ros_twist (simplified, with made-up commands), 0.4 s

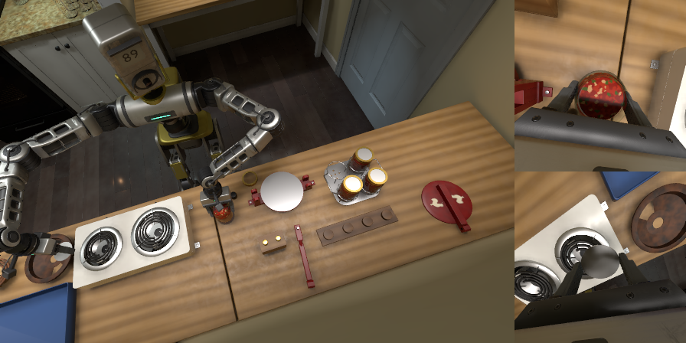R 507 -439 184, 0 0 -100, -22 -98 0, 66. L 462 140 80, 31 -1 -95, -1 -100 0, 77. Base. Camera 796 304 1030, -45 1 -89, 21 97 -9

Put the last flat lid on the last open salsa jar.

right_twist: {linear: {x: 0.000, y: 0.000, z: 0.000}, angular: {x: 0.00, y: 0.00, z: 0.00}}
right_gripper: {position: 0.061}
left_twist: {linear: {x: 0.002, y: 0.001, z: -0.007}, angular: {x: 0.00, y: 0.00, z: 0.00}}
left_gripper: {position: 0.107}
cmd_vel: {linear: {x: 0.000, y: 0.000}, angular: {z: 0.000}}
